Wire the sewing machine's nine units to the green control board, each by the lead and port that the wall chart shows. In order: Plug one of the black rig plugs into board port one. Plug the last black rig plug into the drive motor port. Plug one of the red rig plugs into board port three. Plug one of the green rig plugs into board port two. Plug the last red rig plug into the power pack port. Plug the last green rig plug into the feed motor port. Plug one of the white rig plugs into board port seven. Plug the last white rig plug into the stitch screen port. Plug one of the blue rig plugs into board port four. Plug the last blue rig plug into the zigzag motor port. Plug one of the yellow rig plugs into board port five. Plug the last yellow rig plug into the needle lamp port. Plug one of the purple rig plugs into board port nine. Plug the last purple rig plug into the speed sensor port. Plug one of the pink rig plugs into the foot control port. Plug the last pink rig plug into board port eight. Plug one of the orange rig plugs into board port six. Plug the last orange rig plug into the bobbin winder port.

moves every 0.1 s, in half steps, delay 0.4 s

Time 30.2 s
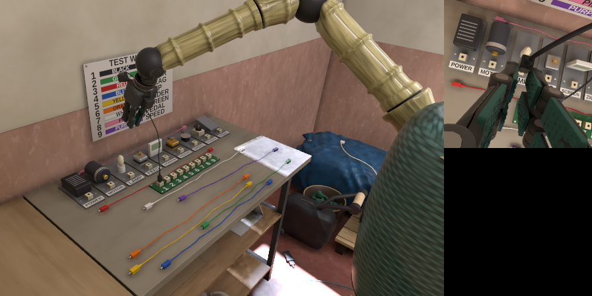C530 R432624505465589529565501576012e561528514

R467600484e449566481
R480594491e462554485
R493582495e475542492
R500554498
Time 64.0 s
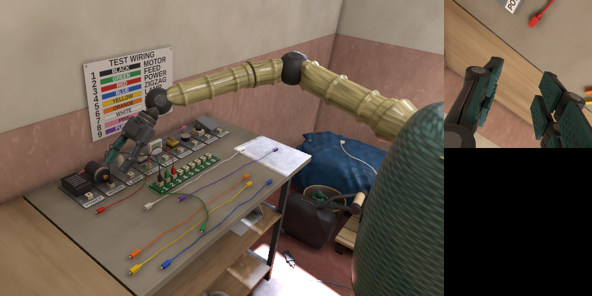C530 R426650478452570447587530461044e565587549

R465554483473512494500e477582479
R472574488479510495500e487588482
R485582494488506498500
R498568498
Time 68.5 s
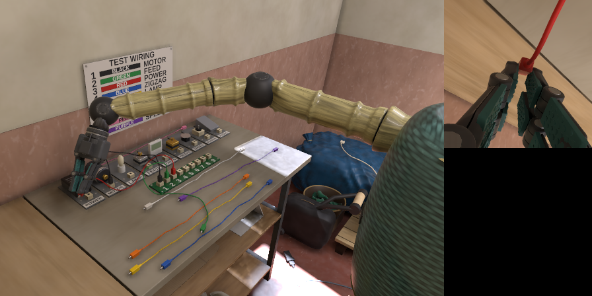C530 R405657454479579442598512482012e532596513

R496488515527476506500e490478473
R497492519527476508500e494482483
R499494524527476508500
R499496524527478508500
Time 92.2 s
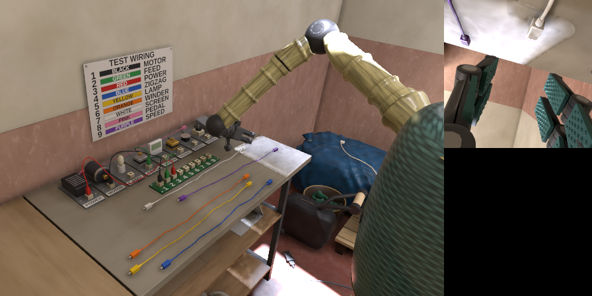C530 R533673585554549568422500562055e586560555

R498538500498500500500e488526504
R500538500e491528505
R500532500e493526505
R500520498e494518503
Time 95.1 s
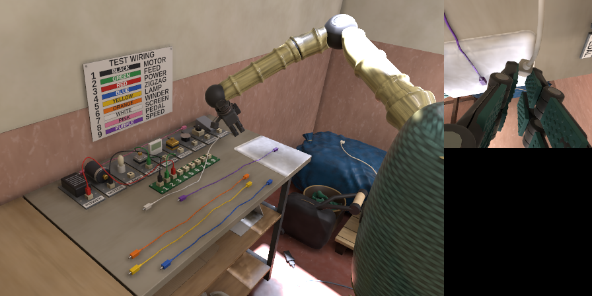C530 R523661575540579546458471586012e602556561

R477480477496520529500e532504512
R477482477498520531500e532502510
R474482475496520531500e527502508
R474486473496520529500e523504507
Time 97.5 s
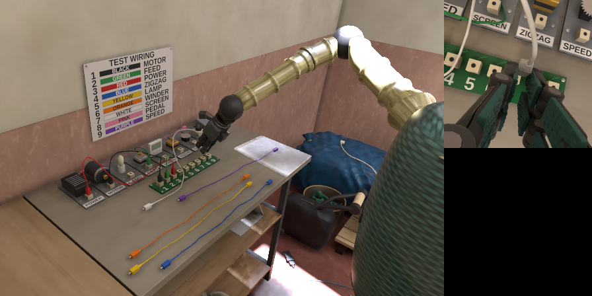C530 R490669546461586532562499578012e613566568

R500512500
R498524502
R498532500
R498534500
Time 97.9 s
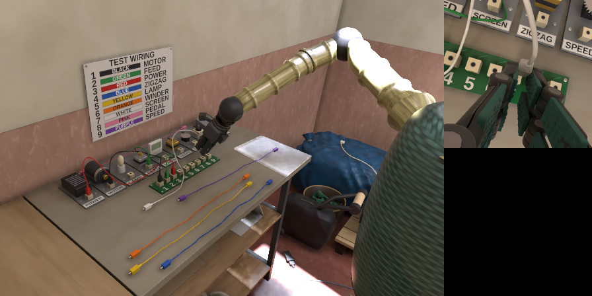C530 R490670546461586532562499579012e613567568

R500532500
R500526500
R500520498
R502514498
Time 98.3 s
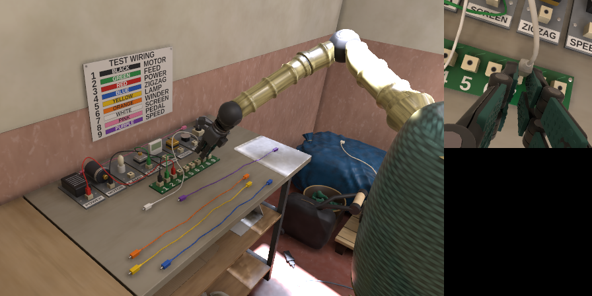C530 R490674546461586532562499578012e611569568

R502512498
R500512500
R500512500
R500512500
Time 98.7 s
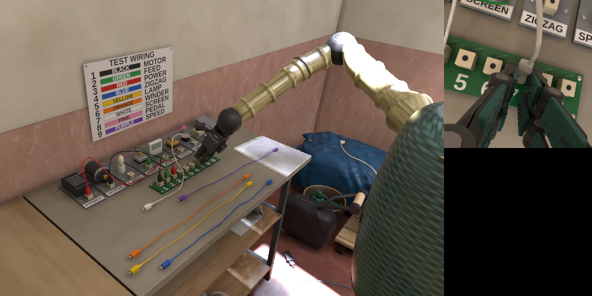C530 R489681546461586532562499578012e609572568

R500516500
R500518500
R500522500498500498500
R500524500
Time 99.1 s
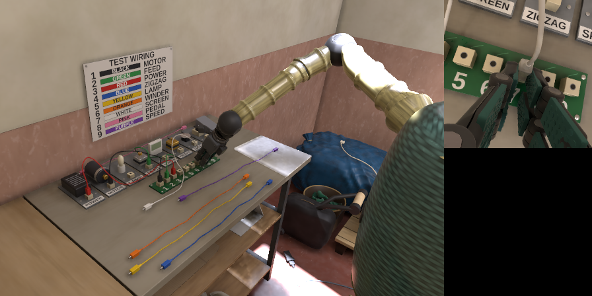C530 R490683546460586532562499579012e608573568

R500522502
hold
hold
R500508500500500498500e500508502
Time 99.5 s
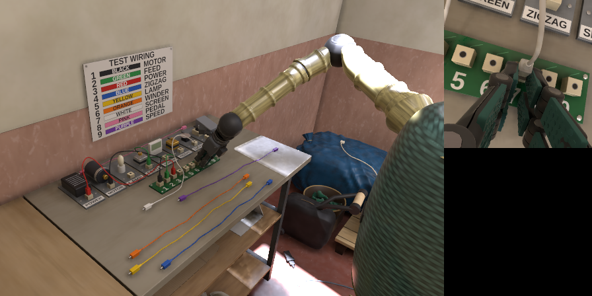C530 R490684546459585533562499578012e608574568

R500500500500500500500
R500498500
hold
hold
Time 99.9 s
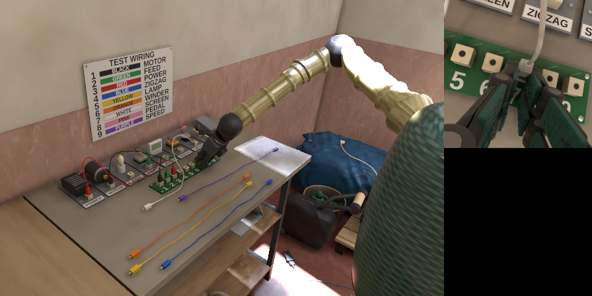C530 R490684546459585533562500578012e608574568

R500498498500500500510
R500498498500500500509
hold
R500498500
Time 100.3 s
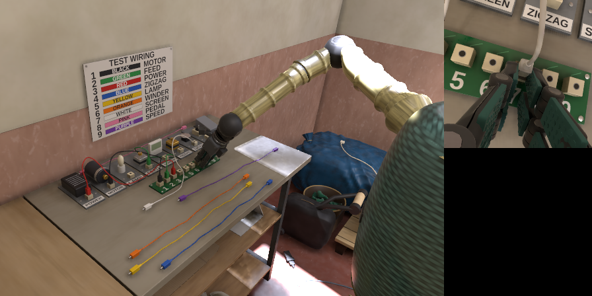C530 R490684546459585532562500578012e608575569

R503488495
R511470490
R520444483498502500500
R529420476490506499500
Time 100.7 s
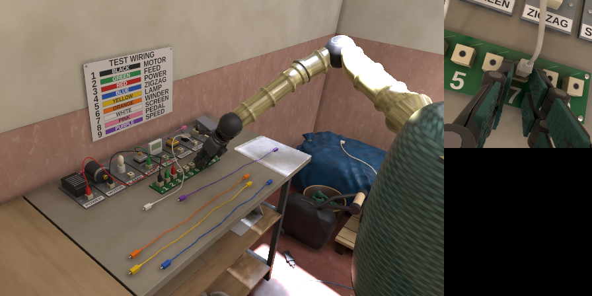C530 R490684546459585532562500578021e608574569

R531416473482512499504e551470503
R525428476475518497500e545482504
R518444481471522496504e535490503
R511450480469522496500e529492502
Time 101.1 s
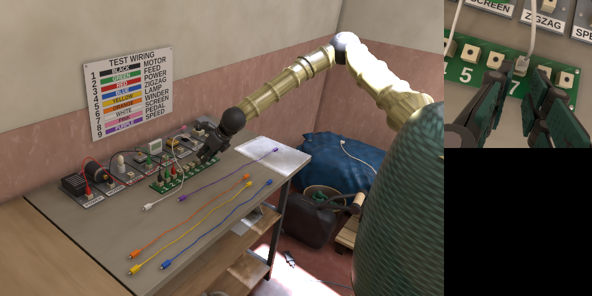C530 R492678544459586532562500578021e612571569

R504456473467520497500e516492500
R494462469467520497500e504496499
R485470466469522494500e490502499
R477478463469522496500
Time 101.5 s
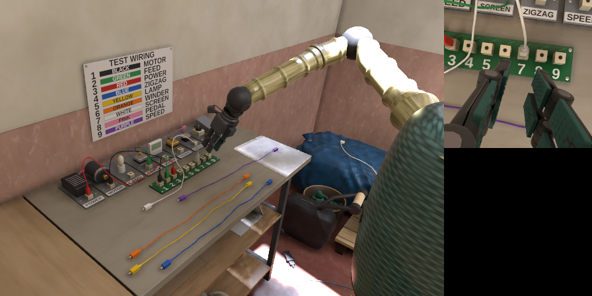C530 R498661539465591520573514567027e622566570

R472482462469522496500
R468484458469522496500
R464486457469520498500
R459492453469520498500e467518499
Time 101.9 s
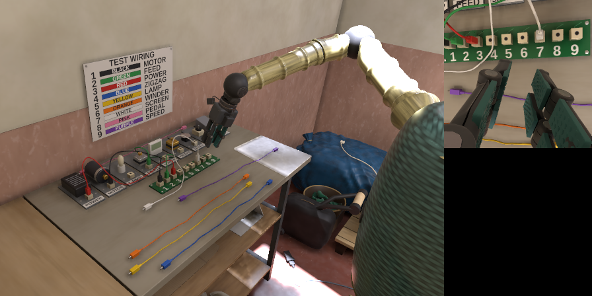C530 R496653532469595503583525550027e623565570

R457494454469522498500e465524499
R457498454469522496500
R457500454467520497500
R457500454469520498500
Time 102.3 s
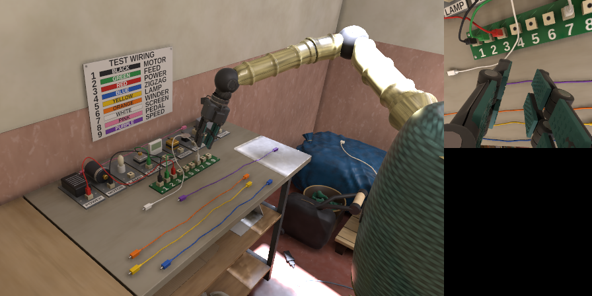C530 R489650523471595486590532529027e617566569

R459504453469522498504
R459508455469522498500e474532500
R459512455469522498508e472540500
R457514456469522498500
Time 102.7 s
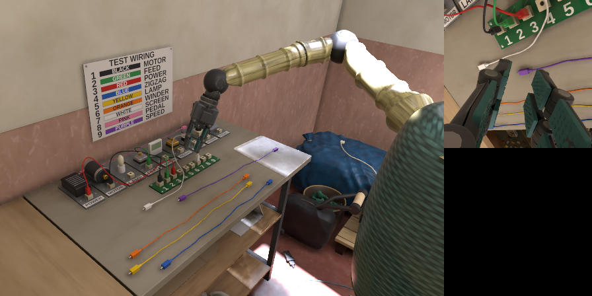C530 R480650513470590469594533507027e609570568

R457516456467522499504
R460518457469522498500
R462520457469522498504e473546498
R462522457469520498500
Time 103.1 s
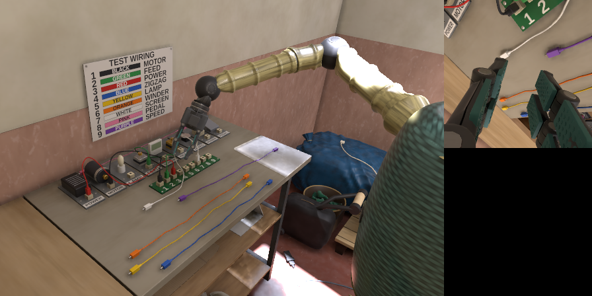C530 R471652503466582455594530484035e602576567

R460528459469522498500
R460528457469522498503
R462530457469522498507
R460534457467522499500e479570495
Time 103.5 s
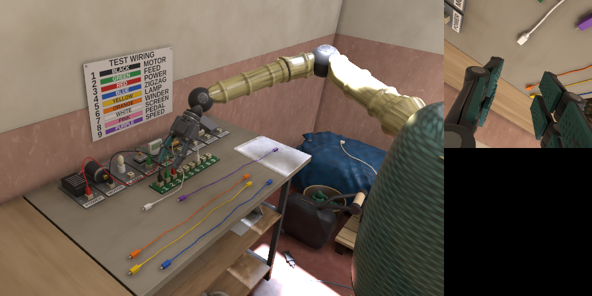C530 R462656494460572443590521463044e596583566

R465542465472520500504e481574495
R476556473480514501500
R486552484488508502500
R495538493496504501500
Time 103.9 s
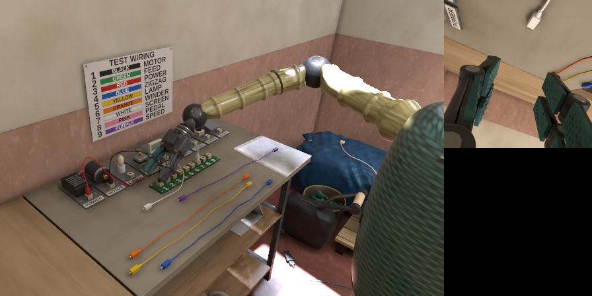C530 R453662484451559435583508445051e590594565

R500520498
R502508498
hold
hold
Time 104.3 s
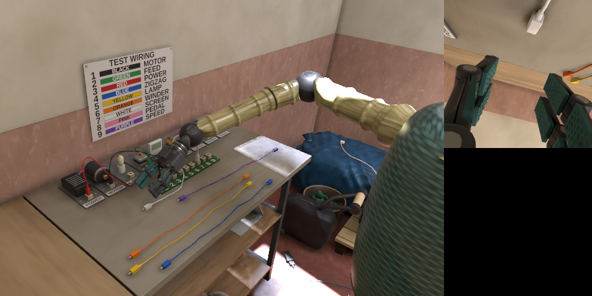C530 R448671479446550432578500438055e586607563

hold
R500508498500500500469
R497518496e500522498
R497530494500502500500
R495536497
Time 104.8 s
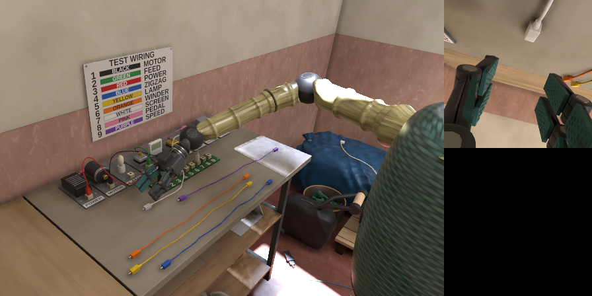C530 R448674479445550433578500437055e586609563

R498536498500502500500
R498530498
R500522498
R500512500
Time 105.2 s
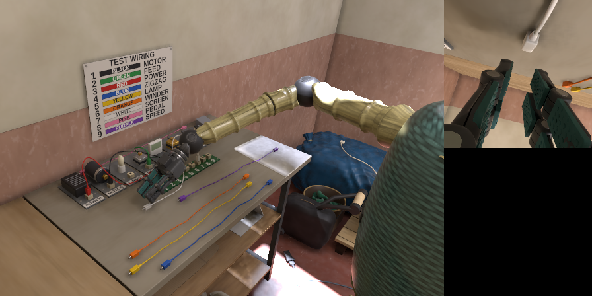C530 R448678479445550433577500437024e585612562

R500504500
hold
R502500498500500500476
hold
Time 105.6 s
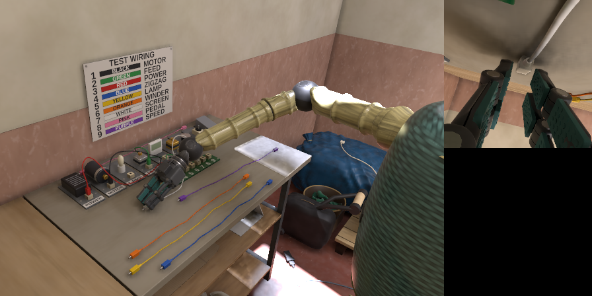C530 R447685478445550433577500436024e584616561

R500500500
hold
hold
hold
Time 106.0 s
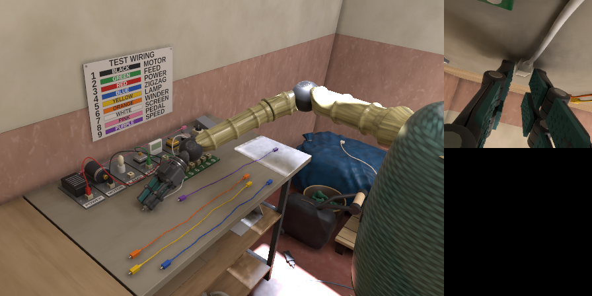C530 R448685478445550433577500436013e584617561

R500476500502498500500
R501454504504496499500
R504440512514490502500e499442504
R509438519525482503500e496426503
R510440525531478502500e492420497
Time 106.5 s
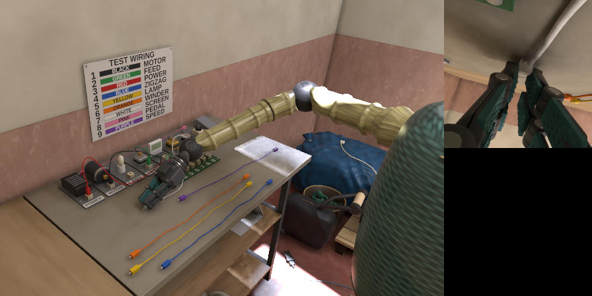C530 R448685478445550433577500436012e584617561

R508444525531478502500e493422495
R507446523531478502500e493430493
R507448523531478502500e497432492
R508448525531478502500e497436490
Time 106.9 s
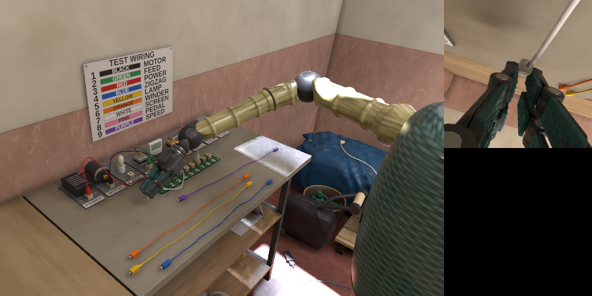C530 R449674481449556435581508442012e584605562

R508446527531478502500e499438490
R508448525531478502500e498438488
R508448525531478502500e496442486
R508450525531480502500e498444486
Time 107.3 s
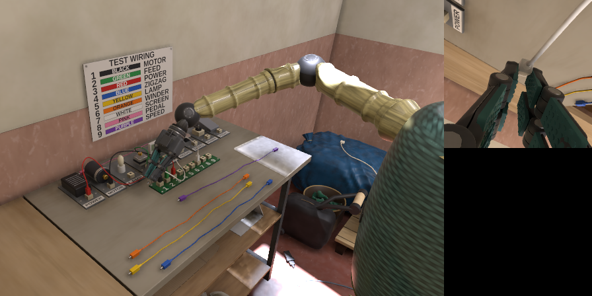C530 R450662486457569441589521459012e583590561

R508450529531480502500e498448486
R510452531531478502500e502452488
R511456533531478502500e504452487
R509456535531478502500e507456489
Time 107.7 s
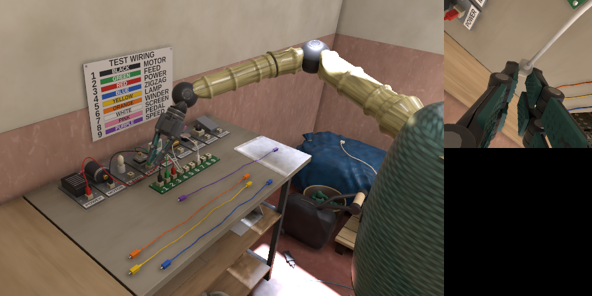C530 R452651493464580452593529480012e583577559

R509458535531478502500
R511460537531478502500
R512462539531480504500
R512464543531480504500
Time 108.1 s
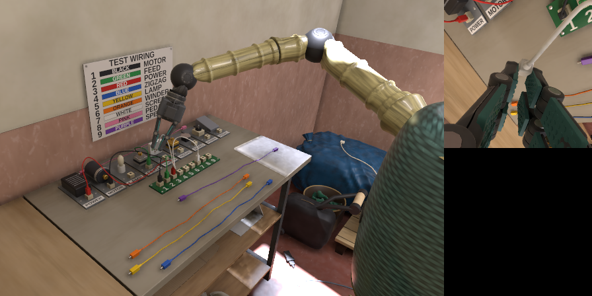C530 R454641500469589466594534502012e584566556

R514466544531478502500e516470496
R514468544531478502500e516476498
R513470547531480502500e518474495
R513472549531480502500e520474497
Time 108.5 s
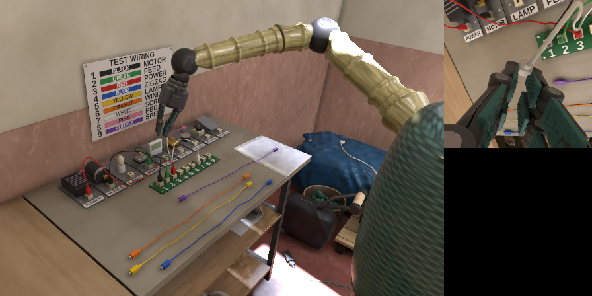C530 R457632508471594481591533525012e586558554

R515472550531478502500
R514476553529478504500
R514482553529480504500
R512490555531480502500e523488503
